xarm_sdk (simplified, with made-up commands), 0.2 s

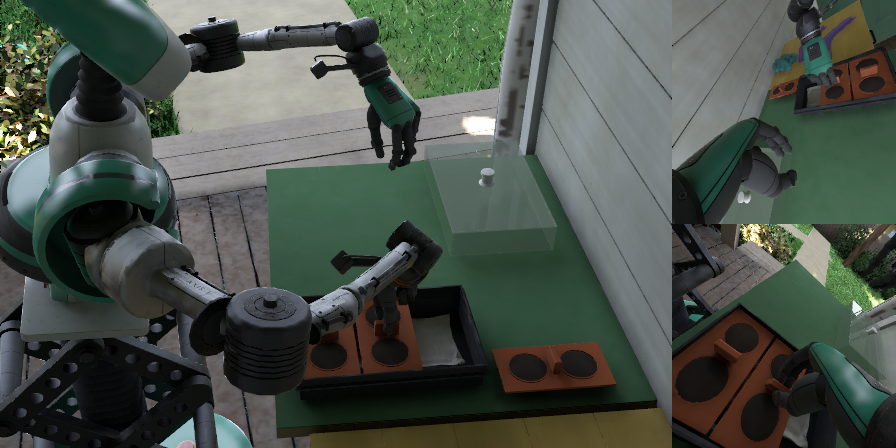R 445 -172 875, -4 -15 -99, 7 99 -15, 8, tips 15 32 125, 22 55 121, 5 54 119, -10 40 66, -22 39 59. L 520 108 1001, 0 0 -100, -46 89 0, 26, tips 15 -27 124, 24 -67 125, 6 -67 125, -10 -40 66, -21 -39 59. Base. Camera 154 -1150 1856, 17 77 -61, 98 -21 -1
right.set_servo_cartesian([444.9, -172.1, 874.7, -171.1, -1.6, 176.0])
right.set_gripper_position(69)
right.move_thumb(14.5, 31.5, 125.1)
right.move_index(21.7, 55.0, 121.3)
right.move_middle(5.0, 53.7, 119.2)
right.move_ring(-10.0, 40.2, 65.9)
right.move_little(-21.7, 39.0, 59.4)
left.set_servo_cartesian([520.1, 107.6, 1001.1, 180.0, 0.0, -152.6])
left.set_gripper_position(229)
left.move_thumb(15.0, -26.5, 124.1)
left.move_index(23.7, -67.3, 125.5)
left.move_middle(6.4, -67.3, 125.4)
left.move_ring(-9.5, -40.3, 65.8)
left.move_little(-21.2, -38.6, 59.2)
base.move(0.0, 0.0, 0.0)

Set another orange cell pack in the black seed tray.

right.set_servo_cartesian([438.8, -171.0, 874.3, -171.2, -1.5, 176.0])
right.set_gripper_position(0)
right.move_thumb(14.5, 37.5, 123.5)
right.move_index(21.4, 52.3, 120.3)
right.move_middle(5.0, 50.5, 117.6)
right.move_ring(-10.0, 40.2, 66.0)
right.move_little(-21.5, 39.0, 59.5)
left.set_servo_cartesian([519.9, 107.5, 1001.2, 180.0, 0.0, -152.6])
left.set_gripper_position(228)
left.move_thumb(14.4, -26.8, 124.1)
left.move_index(23.9, -67.4, 125.4)
left.move_middle(6.3, -67.6, 125.5)
left.move_ring(-9.5, -40.4, 65.4)
left.move_little(-21.0, -38.6, 59.2)
